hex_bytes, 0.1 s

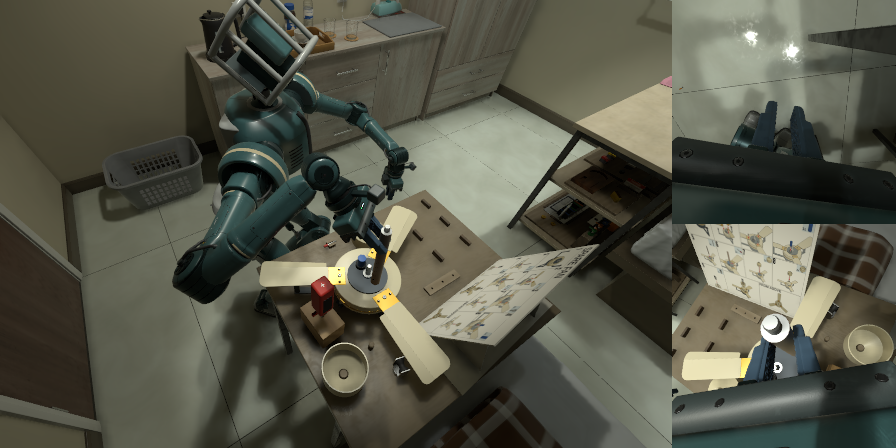R 118 523 385, 64 73 -23, -33 0 -94, 22. L 264 929 943, 0 100 1, 19 1 -98, 18. Base. Camera 1607, 3 77 64, 100 -4 0

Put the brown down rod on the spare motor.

7B87737E975E80B890FF9800800800800800800D6C800800800
